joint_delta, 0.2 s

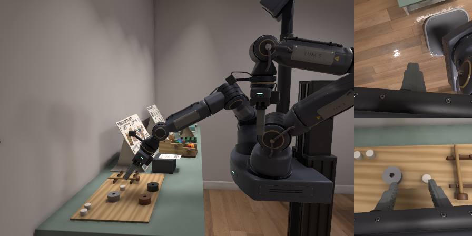R joints -65 87 -60 72 54 26 2, 614 131 94, 61 7 -79, 10 -100 -1, 56. L joints -22 -44 -21 122 -35 100 -19, 152 364 322, 0 0 -100, -34 -94 0, 0. Torso joints 542. Base. Camera 325 1040 444, 9 -99 -13, -100 -9 0

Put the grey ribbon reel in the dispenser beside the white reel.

R497523529471517428462500 L500500500500500500500501 B500500500
